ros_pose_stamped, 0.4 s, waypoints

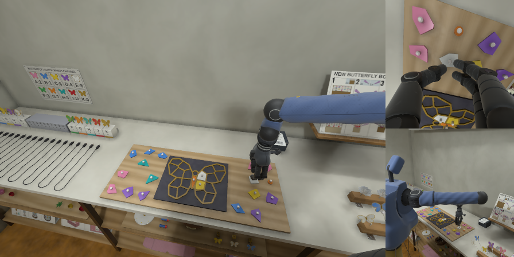R 565 -483 73, 0 0 -100, -96 27 0, 12, tips 0 -18 176, 15 17 178, -15 16 178. Head -17 38. Camera 137 -34 785, 75 -23 -62, -29 -96 0
pose: {position: {x: 0.5648, y: -0.4830, z: 0.0732}, orientation: {x: -0.605, y: 0.796, z: -0.001, w: 0.001}}
gripper: {position: 0.0123}
thumb: {thumb_x: 0.0000, thumb_y: -0.0181, thumb_z: 0.1761}
index: {index_x: 0.0152, index_y: 0.0172, index_z: 0.1779}
middle: {middle_x: -0.0152, middle_y: 0.0162, middle_z: 0.1779}
head: {pan: -0.298, tilt: 0.668}

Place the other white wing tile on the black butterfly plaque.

pose: {position: {x: 0.5657, y: -0.4826, z: 0.0395}, orientation: {x: -0.605, y: 0.797, z: -0.002, w: 0.001}}
gripper: {position: 0.0120}
thumb: {thumb_x: 0.0000, thumb_y: -0.0182, thumb_z: 0.1761}
index: {index_x: 0.0152, index_y: 0.0171, index_z: 0.1779}
middle: {middle_x: -0.0152, middle_y: 0.0166, middle_z: 0.1780}
